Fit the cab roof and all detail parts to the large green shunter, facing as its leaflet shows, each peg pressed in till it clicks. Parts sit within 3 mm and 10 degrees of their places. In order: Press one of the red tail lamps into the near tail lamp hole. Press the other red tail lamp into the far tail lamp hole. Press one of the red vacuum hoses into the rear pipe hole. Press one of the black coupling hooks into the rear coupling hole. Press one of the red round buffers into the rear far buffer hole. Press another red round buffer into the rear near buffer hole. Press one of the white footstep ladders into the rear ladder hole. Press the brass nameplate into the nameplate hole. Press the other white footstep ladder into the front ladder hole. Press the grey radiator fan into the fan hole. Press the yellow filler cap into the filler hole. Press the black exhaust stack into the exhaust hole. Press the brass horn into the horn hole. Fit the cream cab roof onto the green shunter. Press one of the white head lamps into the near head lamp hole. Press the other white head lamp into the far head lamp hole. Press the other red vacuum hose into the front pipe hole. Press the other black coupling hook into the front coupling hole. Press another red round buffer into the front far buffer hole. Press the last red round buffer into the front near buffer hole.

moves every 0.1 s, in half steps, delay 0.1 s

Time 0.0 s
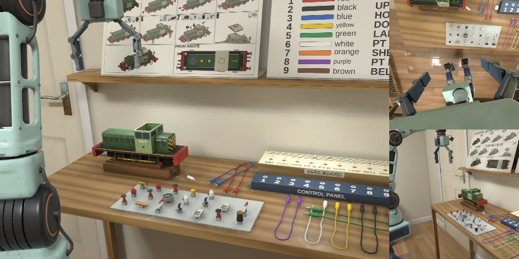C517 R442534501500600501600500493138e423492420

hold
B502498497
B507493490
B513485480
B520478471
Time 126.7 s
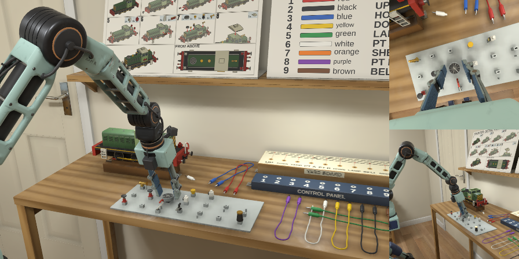C517 R472630517513594531592500461049e434509434

hold
R500500500500500500460
R500500500500500500460
R500500500500500500460
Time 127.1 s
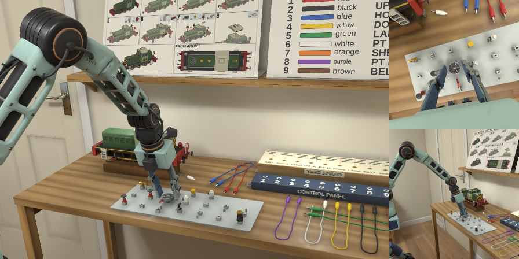C517 R472630517513594531592500461042e434509434

R500500500500500500463
hold
hold
hold
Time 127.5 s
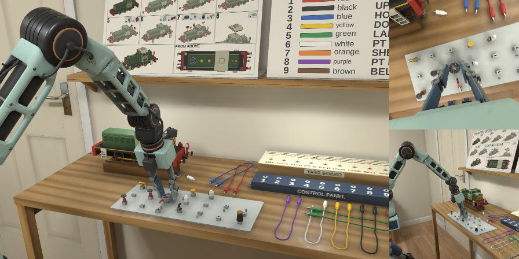C517 R472630517513594531592500461034e434509434

R500494500
R500488500
R501480501
R500478500
R500486500
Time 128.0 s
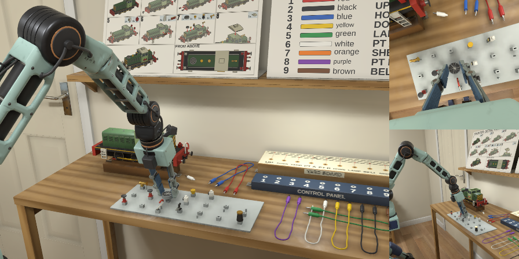C517 R472628517513594531592500461034e433508433

hold
R500500500
hold
R499496501
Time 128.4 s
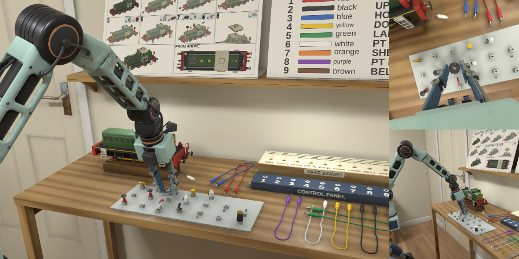C517 R472626517513594531592500461034e433508432

R489480515
R475460531
R460450548
R448446561499500501500
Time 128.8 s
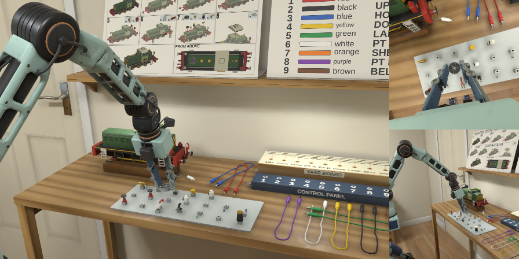C517 R469622520513594531592500461034e430506433

R440450571
R437452574500500503500
R436454578
R437456576
